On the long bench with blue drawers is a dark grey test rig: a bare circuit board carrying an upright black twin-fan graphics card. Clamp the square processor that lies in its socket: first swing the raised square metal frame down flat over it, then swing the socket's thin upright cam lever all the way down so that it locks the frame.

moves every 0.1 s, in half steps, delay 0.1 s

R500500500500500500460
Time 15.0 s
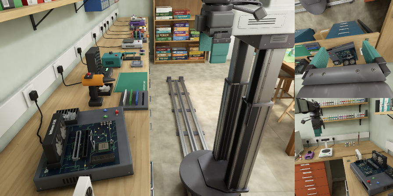C529 R541545384500600500503500400094e551496407

R492500500500504502460
R480500497498512506460
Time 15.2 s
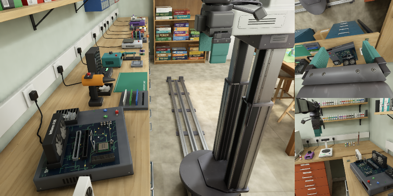C529 R541545384500600500503500400094e551496407

R462500496497520512500
R444498495495528516460
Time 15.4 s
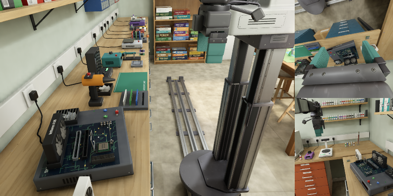C529 R536545384495600499495499400084e549496407

R430498493493532518460
R420496494493532518460
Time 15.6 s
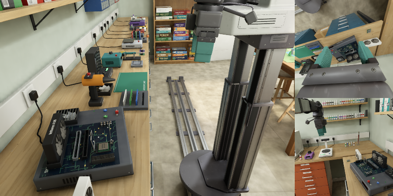C529 R531545383491600498486497401070e547496407

R416494492493532520460
R414494492491532520460
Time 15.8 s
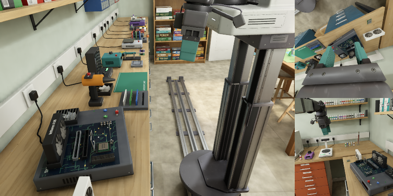C529 R520544382482598497472492404048e540496406

R412492492489532517460
R412492492487532517461
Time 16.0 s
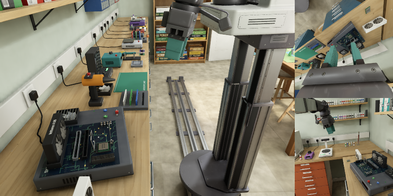C529 R513544381477597496464488407034e538496405

R412490492487532517500
R414488492487530519500
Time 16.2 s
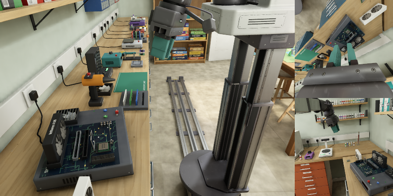C529 R502543380469595494452479415012e530496404

R412488492485530519500
R412486492483530517500
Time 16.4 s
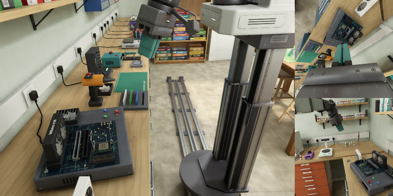C529 R492541379462592493445472422000e525496403

R414486494483530517500
R414484494481530517500
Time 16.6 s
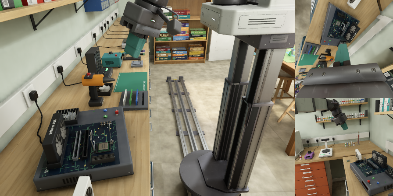C529 R483540379456590492438464430000e519496403

R412484492481530517500
R414482492479528517500
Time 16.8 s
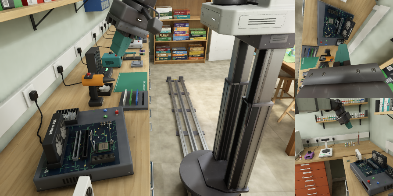C529 R476539378452587491434457438000e516496402

R414482492479526517500
R412480492477528517500
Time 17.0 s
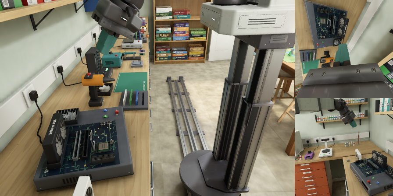C529 R465537377444582490431447451000e508496401

R416480492477528517500
R422480492477526515500
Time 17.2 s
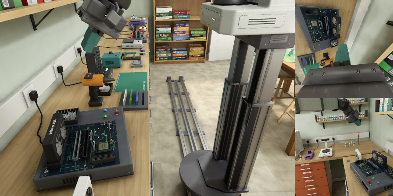C529 R456535376439578489429440463000e502496400

R430478493477522515500
R442480495477518515500
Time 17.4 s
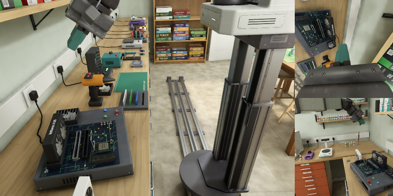C529 R450533375435575489429435472000e499496400

R452484496481516511500
R464488496488510507500
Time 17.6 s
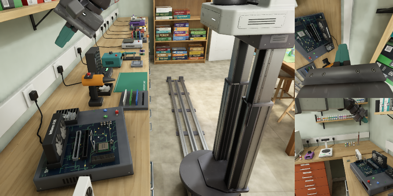C529 R443531375430570487431429484000e494496399

R474494497494506504500
R484496499
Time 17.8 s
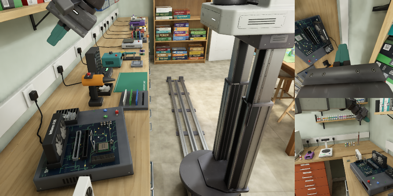C529 R440530375429569487432428487000e493496399

R492498500
R498498500500500502500
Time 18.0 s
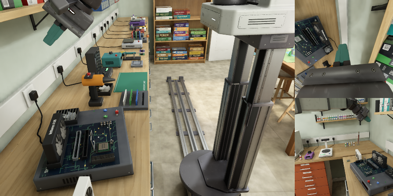C529 R439530375429569487432427488000e491496399

hold
R500500500
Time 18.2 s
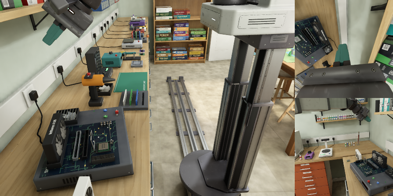C529 R439530375428568487433427488000e491496399

hold
R500502500
R500508500
R500516500e500516500
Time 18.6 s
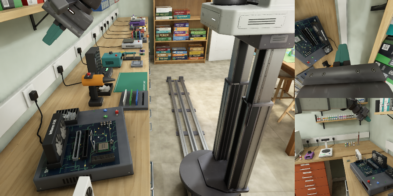C529 R439530375428568487433427488000e491496399

R500526500e498524500
R500534500e498532500
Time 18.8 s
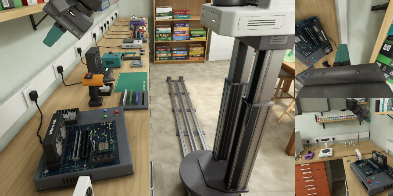C529 R439532375428568487433427488000e491500399

R500540500e498540500
R500546500e498542500
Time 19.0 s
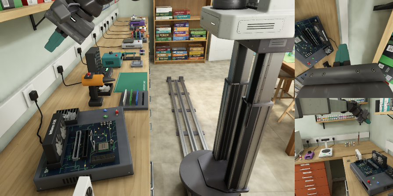C529 R439536375428568487433427488000e491504399

R500554500e496544500
R500556500e494544500
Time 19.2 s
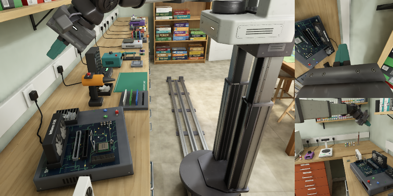C529 R439541375428569487432427488000e491509399

R500554500e496544500
R500554500e498544500
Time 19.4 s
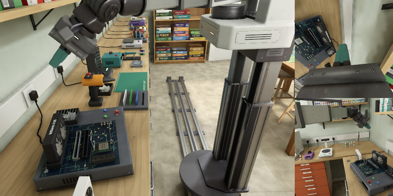C529 R439546375429569487432428488000e491514399

R500554500e496544500
R500554500e498544500
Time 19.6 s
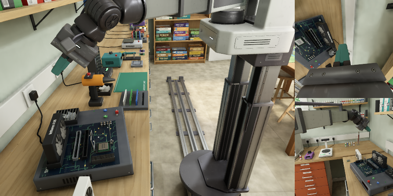C529 R439552375429570487431428488000e490519399

R500552500e498544500
R500552500e498544500
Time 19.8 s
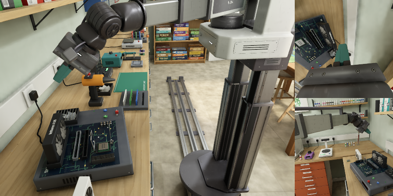C529 R439557375430570487431428488000e490524399

R500554500e498544500
R500554500e498544500
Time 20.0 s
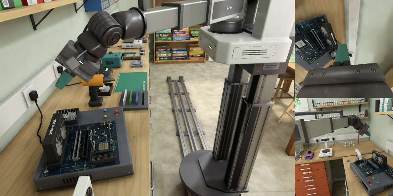C529 R439560375429570487431428488000e490526399

R500554500e498544500
R500554500e498544500
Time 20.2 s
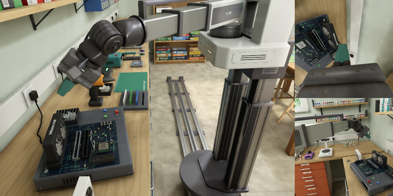C529 R439565375430570487431428488000e490531399

R500554500e498544500
R500554500e498544500
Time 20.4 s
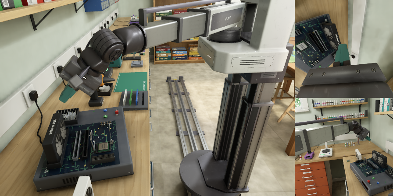C529 R439570375430570487431428488000e490536399

R500552500e498544500
R500552500e500544500
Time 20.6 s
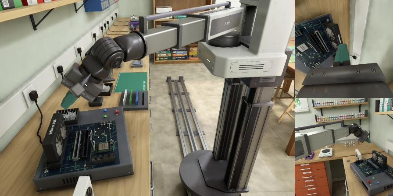C529 R439577375430570487431429488000e490544399

R500552500e500544500
R500554500e498544498
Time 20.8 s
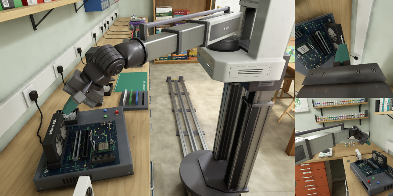C529 R439580375429570487431428488000e490546399

R500552500e500544500
R500552500e500544500
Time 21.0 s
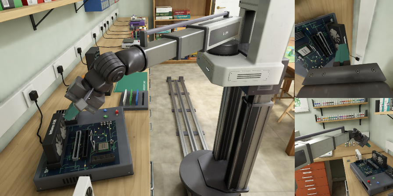C529 R439587375430570487431428488000e490554399

R500554500e498544500
R500554500e498544498
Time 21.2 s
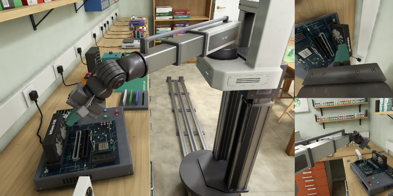C529 R439590375429570487431428488000e490556399

R500552500e500544500
R500552500e500544500
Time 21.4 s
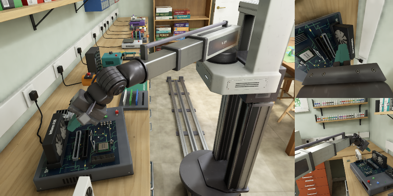C529 R438597375430570487431428488000e490564399

R500550500e500544500
R500546500e502544500
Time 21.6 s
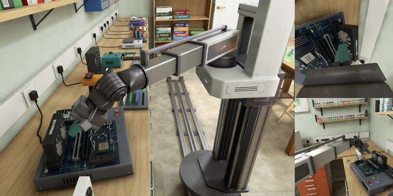C529 R439601375429570487431428488000e490569399

R500536500e504540500
R500526500e502528500
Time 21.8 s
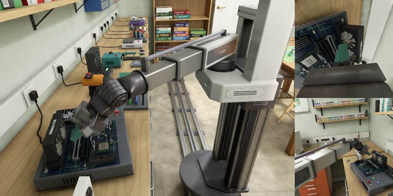C529 R439605375429569487432428488000e491571399

R500514500e500514500
R500506500
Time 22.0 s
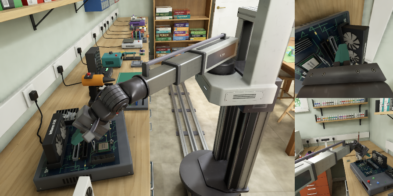C529 R439608375428568487433427488000e491575399

hold
hold
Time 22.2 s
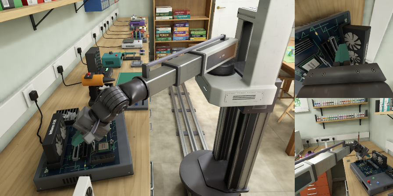C529 R439609375428568487433427488000e491575399

R512500503
R524500503
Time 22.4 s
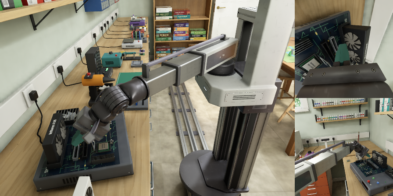C529 R439609375428568487433427488000e491575399

R536496506500498502500
R542496508500498504500
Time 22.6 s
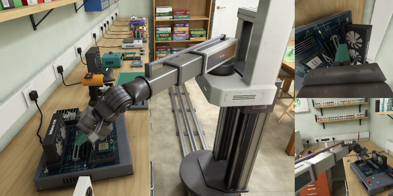C529 R443608375428568487433426488000e495575400

R544496508
R544500508
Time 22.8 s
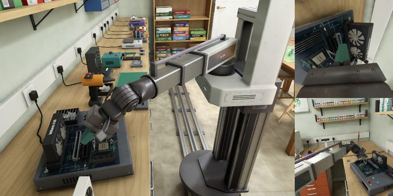C529 R448608376427567486434426487000e500575401

R546508508500500494500
R548518508503500486500
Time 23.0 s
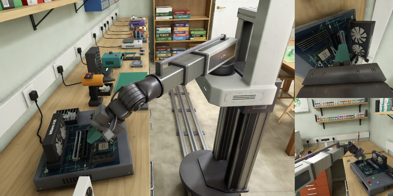C529 R451608377427567486434426487000e502575402

R544530508505500474500
R536540506506500466500
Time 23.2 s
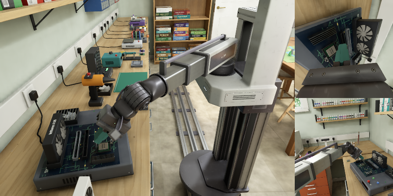C529 R456610378432572487429431486000e506575403

R522540505506500462500
R512536503508500462500
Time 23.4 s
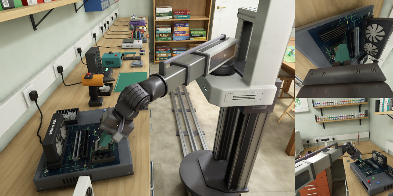C529 R460616379445583489419444485000e504575403

R506530500508500464500
R502522500505500470500
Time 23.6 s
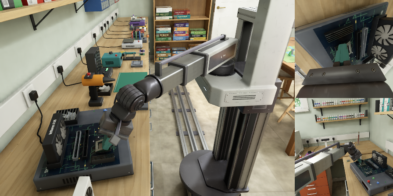C529 R461618379453588491414452483000e502575402

R500514500503500480500
R500508500503500486500
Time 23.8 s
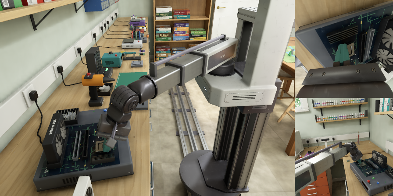C529 R461621379463593493409462483000e496575400

hold
hold
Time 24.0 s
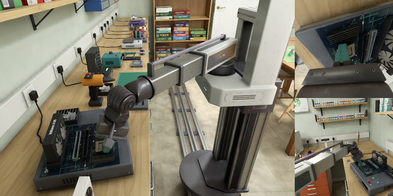C529 R461621379465594494408465482000e495575400

hold
R502498500498500506500
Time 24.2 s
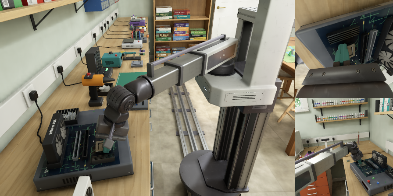C529 R461621379466594494408465482000e495575400

R504492502495500512500
R512484507491500522500
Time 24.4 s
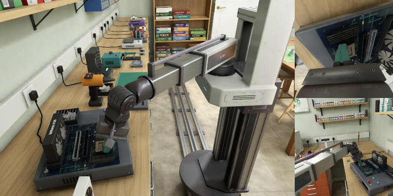C529 R461621379463593493409462483000e496575400

R521476513487500527500
R529476521481502523500
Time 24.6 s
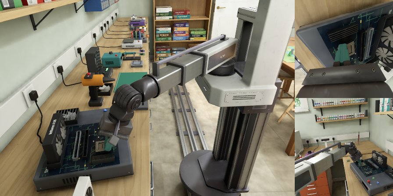C529 R463619380455589489413454484000e500575402

R533478532477502517500
R526484543480502509500
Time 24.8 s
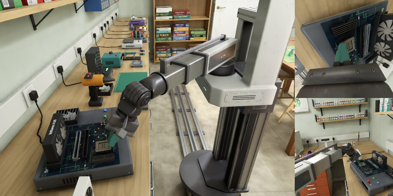C529 R466616382448584483416446489000e506576407

R514490551484500503500
R494494546492500502500
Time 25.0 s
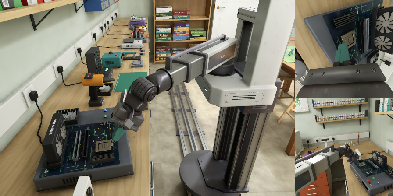C529 R468615389446581476418443494000e512575418

R480496537496500502500
R469496523498502504500
